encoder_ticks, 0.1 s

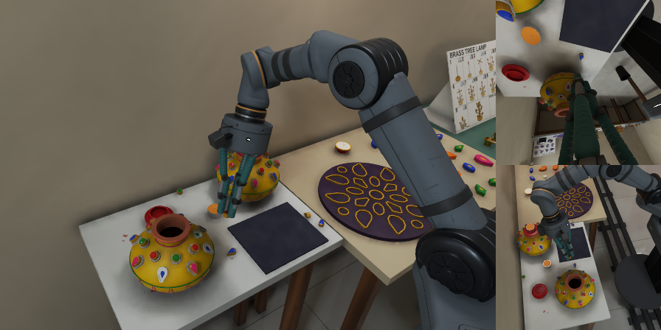R joints 48 -54 44 73 -5 88 4, 556 22 877, -19 32 -93, -54 -83 -18, 14. Torso joints 666. Base. Camera 69 353 1426, 64 -49 -59, -56 -82 7
2598,1432,2548,2877,1991,3044,2091,14,666,0,0,2048

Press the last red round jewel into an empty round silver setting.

2530,1490,2591,2788,2003,3121,2075,0,666,0,0,2048
